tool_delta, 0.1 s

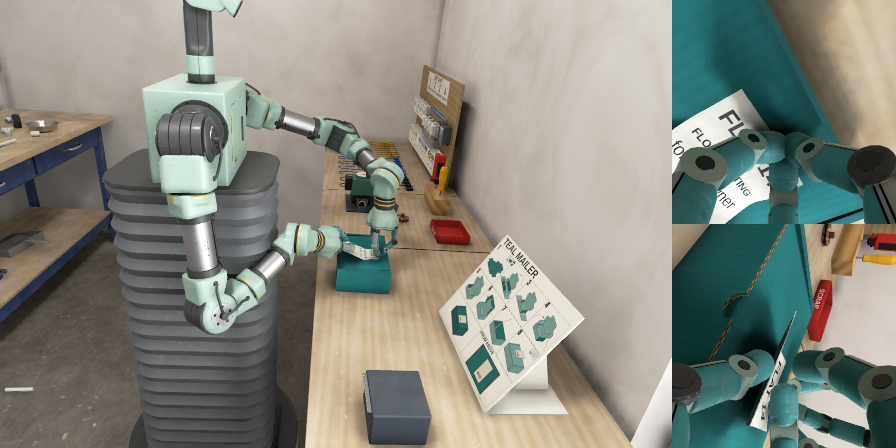R 66 608 1184, 56 40 73, 57 -82 0, 14, tips 0 -16 146, 12 7 146, -13 8 147. L 171 631 1186, 1 100 0, 100 -1 1, 0, tips 0 7 146, 6 -2 146, -5 -3 146. Base. Camera 721, 3 42 91, 100 -6 0

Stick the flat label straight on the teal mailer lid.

R505495496500501500499t500502499i500500500m500500500 L503498515501501500502t500490494i484508491m515509491 B500500500
